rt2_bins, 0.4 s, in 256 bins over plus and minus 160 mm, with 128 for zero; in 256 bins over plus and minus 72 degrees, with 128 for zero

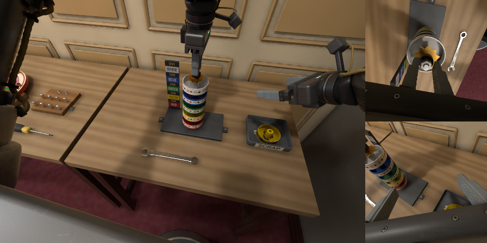R 563 -139 258, 59 57 -57, 69 -72 0, 109. L 571 96 276, 0 0 -100, -100 1 0, 25. Base. Head 15 50. Camera 125 20 567, 62 17 -77, 26 -97 0

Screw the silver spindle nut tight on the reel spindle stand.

0 128 128 128 128 128 128 2 128 128 128 128 128 213 197 128 128 128 128 128
